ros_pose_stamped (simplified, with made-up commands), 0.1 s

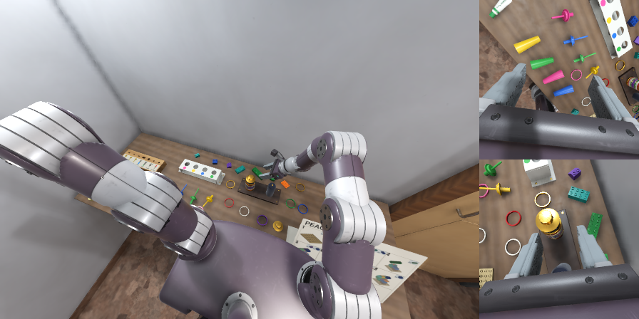R 476 55 195, 6 65 -76, 100 -9 0, 52. L 138 528 324, 29 1 -96, 71 -68 20, 94. Base. Camera 10 28 908, 56 20 -80, 34 -94 0
right_pose: {position: {x: 0.4756, y: 0.0554, z: 0.1946}, orientation: {x: -0.692, y: -0.634, z: -0.255, w: 0.232}}
right_gripper: {position: 0.0524}
left_pose: {position: {x: 0.1381, y: 0.5280, z: 0.3242}, orientation: {x: 0.906, y: 0.397, z: 0.137, w: 0.053}}
left_gripper: {position: 0.0940}
base: {forward: 0.0000, left: 0.0000, turn_left: 0.000}

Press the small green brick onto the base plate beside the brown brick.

right_pose: {position: {x: 0.5086, y: 0.0229, z: 0.1918}, orientation: {x: -0.693, y: -0.633, z: -0.255, w: 0.232}}
left_pose: {position: {x: 0.1391, y: 0.5271, z: 0.3244}, orientation: {x: 0.906, y: 0.397, z: 0.137, w: 0.052}}
base: {forward: -0.0001, left: 0.0001, turn_left: 0.000}
